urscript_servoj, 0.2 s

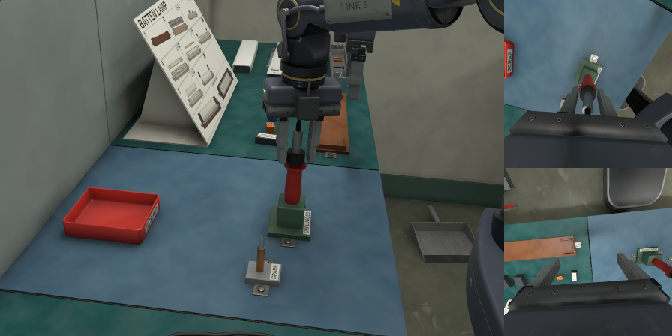R joints 22 5 -5 100 -19 66 -20, 359 -428 184, 0 0 -100, 0 100 0, 110. L joints -56 64 -20 57 4 75 150, 448 -194 138, 0 1 -100, -96 -29 0, 36. Torso joints 471. Base. Camera 432 561 524, 10 -87 -48, -99 -14 4
servoj([0.3781, 0.0943, -0.0897, 1.7505, -0.3308, 1.1543, -0.3558]) # right
rq_move(0) # right
servoj([-0.9824, 1.1228, -0.3476, 1.0024, 0.0687, 1.3021, 2.6216]) # left
rq_move(171) # left
set_torso([0.471])
set_base([0.000, 0.000, 0.0000])

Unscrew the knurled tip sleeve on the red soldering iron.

servoj([-0.9342, 1.1074, -0.2436, 1.0057, -0.0219, 1.2975, 2.1785]) # left
